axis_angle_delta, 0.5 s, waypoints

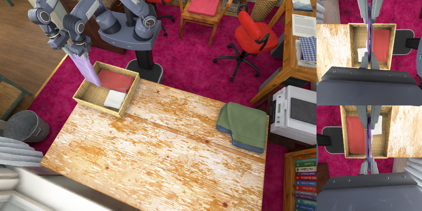R 529 -115 1145, 6 19 -98, 99 8 8, 7. L 530 -14 1145, 5 -20 -98, -99 9 -7, 7. Base. Camera 984 611 1837, -38 -16 -91, -32 95 -4

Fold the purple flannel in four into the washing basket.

right position: 0.0 -0.1 0.0; rotation: -0.74 0.52 -0.43 0.1; gripper: 0.8
left position: 0.1 -0.1 -0.1; rotation: 0.93 0.32 0.17 0.2; gripper: 0.8
base: 0.0 0.0 0.0
